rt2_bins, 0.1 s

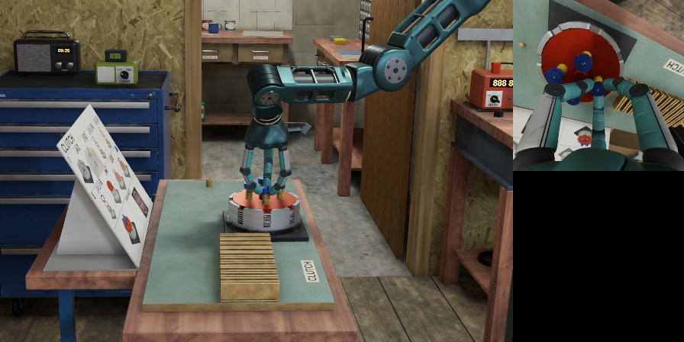R 556 111 121, 0 0 -100, 8 100 0, 16, tips 0 -17 151, 14 8 152, -14 8 151. Base. Camera 555 1655 597, 1 -96 -27, -100 -2 2

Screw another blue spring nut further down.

0 128 128 128 128 128 128 253 128 128 128 128 128 128 128 128 128 128 128 128
